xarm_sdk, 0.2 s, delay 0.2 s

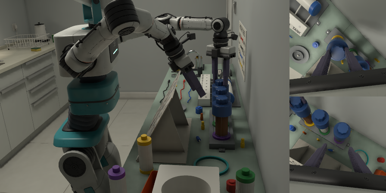R 481 -118 1040, 45 13 -89, 28 -96 0, 72. L 603 125 995, 0 0 -100, 70 -72 0, 46. Base. Camera 393 -1307 1444, -10 94 -33, 99 8 -7
right.set_servo_cartesian([481.4, -117.7, 1039.5, 179.8, -27.7, 16.4])
right.set_gripper_position(478)
left.set_servo_cartesian([603.5, 124.9, 995.2, 179.9, 0.1, 44.3])
left.set_gripper_position(307)
base.move(0.0, 0.0, 0.0)

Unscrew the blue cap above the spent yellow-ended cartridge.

right.set_servo_cartesian([481.7, -117.9, 1039.6, 179.8, -27.7, 16.4])
left.set_servo_cartesian([603.7, 124.7, 995.4, 179.9, 0.1, 95.6])
left.set_gripper_position(228)
